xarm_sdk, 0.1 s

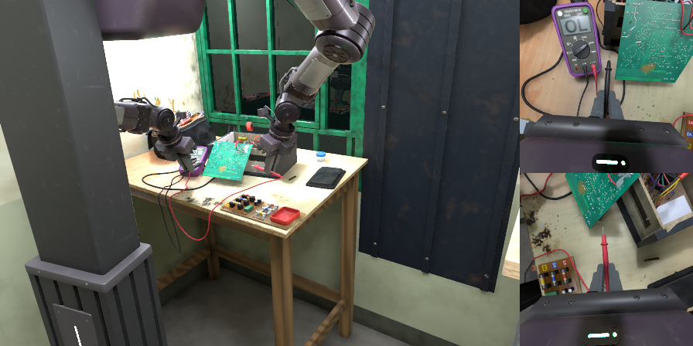R 521 -66 75, 15 35 -92, 92 -39 0, 8. L 493 199 62, 47 -5 -88, -9 -100 1, 8. Base. Camera -515 -483 509, 85 37 -37, 38 -92 -5
right.set_servo_cartesian([521.0, -66.5, 74.9, -179.9, -22.5, 66.9])
right.set_gripper_position(61)
left.set_servo_cartesian([493.2, 198.7, 62.0, 179.5, -28.0, -4.8])
left.set_gripper_position(61)
base.move(0.0, 0.0, 0.0)

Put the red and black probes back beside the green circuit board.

right.set_servo_cartesian([525.8, -57.8, 39.4, -180.3, -23.2, 66.5])
right.set_gripper_position(0)
left.set_servo_cartesian([513.9, 196.9, 34.8, 179.6, -28.0, -4.9])
left.set_gripper_position(1)
base.move(0.1, 0.0, 0.0)
